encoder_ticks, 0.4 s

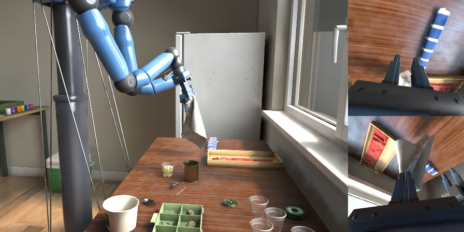R joints -55 24 96 -15 -102 0, 434 196 1070, 38 10 -92, -72 65 -22, 2. L joints 30 1 106 7 -101 -116, 422 379 937, 14 -6 -99, 99 3 14, 26. Torso joints 802. Base. Camera 619 -1282 1215, -17 97 -17, 98 17 0
1420,2318,3145,1880,891,2045,2,2384,2056,3252,2128,900,726,26,802,0,0,2048

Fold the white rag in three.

1440,2287,3120,1914,919,2046,0,2361,2052,3250,2088,921,718,26,802,0,0,2048
